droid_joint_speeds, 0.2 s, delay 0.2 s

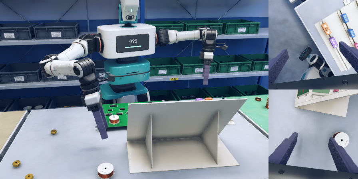R joints 77 47 -64 75 -97 90 -49, 585 -308 932, 16 19 -97, 95 -29 10, 78. L joints 116 88 -106 124 -83 98 -90, 330 390 958, 0 0 -100, 80 -60 -1, 128. Torso joints 339. Base. Camera 1311 -487 1423, -85 36 -40, 39 92 0

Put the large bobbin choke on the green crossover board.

[-0.01, -0.16, 0.05, -0.44, -0.09, -0.26, 0.42, 0.39, 0.00, 0.00, 0.00, 0.00, 0.00, 0.00, 0.00, 0.00, 0.000, 0.000, 0.000, 0.00]
